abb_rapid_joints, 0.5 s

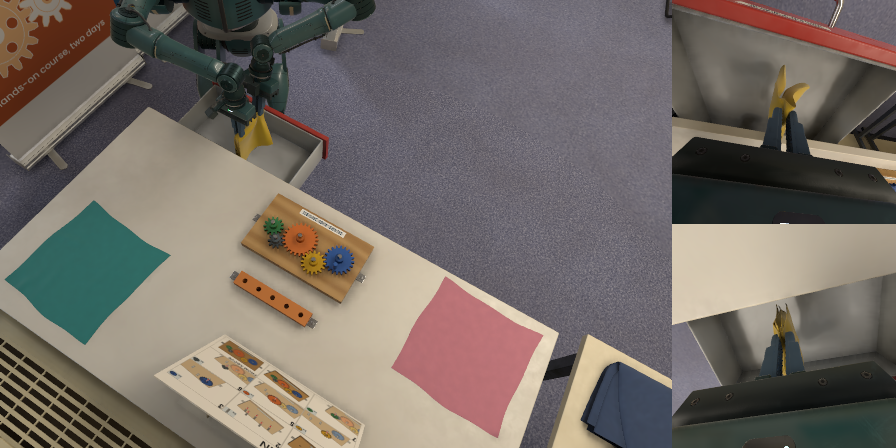R joints 106 2 -108 75 -76 78 104, 496 42 851, 11 -4 -99, -55 -83 -3, 6. L joints 119 37 -118 123 -90 60 -130, 413 99 853, 26 -15 -96, 55 83 2, 8. Torso joints 255. Base. Camera 1345 231 1955, -42 8 -90, 6 100 6
T_ROB_R: MoveAbsJ [106.4,1.7,-107.7,75.3,-76.1,78.0,103.8], vmax, fine, tool0;
T_ROB_R: g_MoveTo 6.4;
T_ROB_L: MoveAbsJ [119.2,37.4,-117.9,123.2,-89.8,59.6,-129.9], vmax, fine, tool0;
T_ROB_L: g_MoveTo 8.0;
Set_torso [254.8];
Set_base [0.0,0.0,0.0];

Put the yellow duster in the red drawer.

T_ROB_R: MoveAbsJ [101.6,-6.9,-108.0,61.1,-77.7,75.7,99.7], vmax, fine, tool0;
T_ROB_R: g_MoveTo 5.1;
T_ROB_L: MoveAbsJ [117.7,42.1,-122.5,120.1,-93.7,58.1,-136.6], vmax, fine, tool0;
T_ROB_L: g_MoveTo 4.2;
Set_base [0.3,0.0,0.0];
